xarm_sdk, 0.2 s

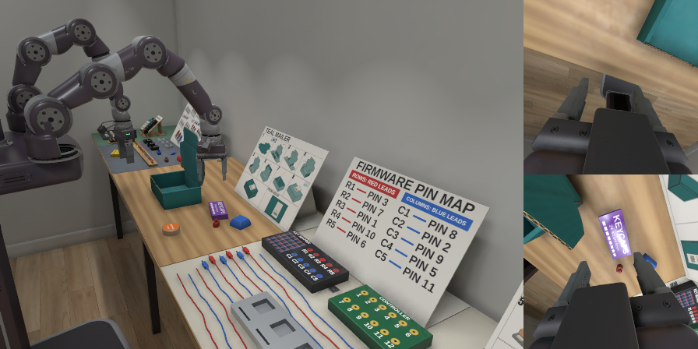R 530 -228 943, 0 1 -100, 85 -53 -1, 73. L 370 172 944, 0 0 -100, 0 -100 0, 70. Base. Camera -109 -1305 1396, 59 73 -34, 78 -62 1
right.set_servo_cartesian([530.1, -227.7, 943.4, -179.7, -0.2, 58.2])
right.set_gripper_position(658)
left.set_servo_cartesian([370.4, 172.4, 943.7, -180.0, 0.2, 0.0])
left.set_gripper_position(635)
base.move(0.0, 0.0, 0.0)

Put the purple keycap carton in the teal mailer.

right.set_servo_cartesian([539.2, -231.1, 942.8, -180.1, 0.1, 61.3])
left.set_servo_cartesian([370.1, 172.5, 943.6, -180.0, 0.2, 0.0])
base.move(0.1, 0.0, 0.0)
